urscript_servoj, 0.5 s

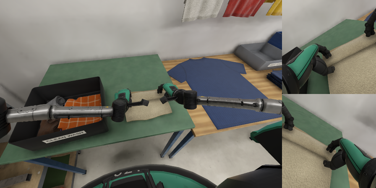R joints 49 69 -85 117 -2 -39 96, 468 -216 899, 28 17 -94, 96 -1 28, 38, tips 15 20 124, 24 73 125, 6 73 125, -10 40 66, -21 39 60. L joints 72 25 -109 104 6 -68 112, 471 -30 898, 27 -18 -95, -96 0 -28, 38, tips 15 -20 124, 23 -74 125, 6 -73 125, -10 -40 66, -21 -39 60. Torso joints 357. Base. Head -11 49. Camera 90 -16 1410, 63 -13 -77, -20 -98 1
servoj([0.8571, 1.2109, -1.4768, 2.0362, -0.0287, -0.6871, 1.6680]) # right
rq_move(154) # right
set_thumb([0.015, 0.020, 0.124]) # right
set_index([0.024, 0.073, 0.125]) # right
set_middle([0.006, 0.073, 0.125]) # right
set_ring([-0.010, 0.040, 0.066]) # right
set_little([-0.021, 0.039, 0.060]) # right
servoj([1.2547, 0.4417, -1.8996, 1.8238, 0.1034, -1.1831, 1.9529]) # left
rq_move(153) # left
set_thumb([0.015, -0.020, 0.124]) # left
set_index([0.023, -0.074, 0.125]) # left
set_middle([0.006, -0.073, 0.125]) # left
set_ring([-0.010, -0.040, 0.066]) # left
set_little([-0.021, -0.039, 0.060]) # left
set_torso([0.357])
set_base([0.000, 0.000, 0.0000])
set_head([-0.1992, 0.8483])

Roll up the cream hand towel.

servoj([1.0205, 1.1772, -1.5133, 1.9848, 0.4068, -0.7161, 1.3921]) # right
set_middle([0.006, 0.074, 0.125]) # right
servoj([1.3352, 0.4454, -1.8521, 1.7810, 0.3881, -1.0986, 1.8226]) # left
set_base([0.000, 0.000, 0.0001])
